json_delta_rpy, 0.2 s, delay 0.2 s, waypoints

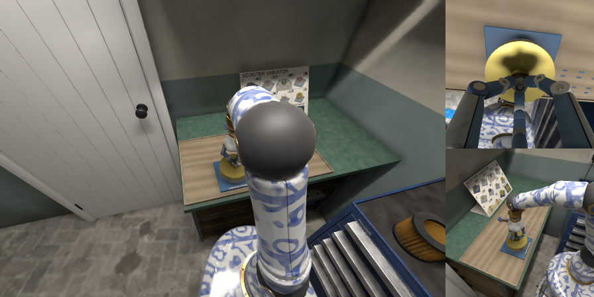R 451 28 103, 0 -1 -100, -32 -95 1, 17, tips 0 -16 146, 15 9 146, -15 8 146. Base. Head -8 47. Camera 19 140 645, 68 -10 -73, -14 -99 0

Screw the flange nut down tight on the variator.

{"arm": {"position": {"x": 0.9, "y": -1.0, "z": -0.2}, "rotation": {"roll": -0.2, "pitch": -0.5, "yaw": -30.8}, "grip": 0.14, "thumb": {"thumb_x": 0.0, "thumb_y": -1.1, "thumb_z": 0.0}, "index": {"index_x": 1.3, "index_y": 1.2, "index_z": 0.2}, "middle": {"middle_x": -1.0, "middle_y": 0.1, "middle_z": 0.0}}, "base": {"forward": -0.1, "left": -0.2, "turn_left": 0.0}, "head": {"pan": -0.1, "tilt": 0.0}}
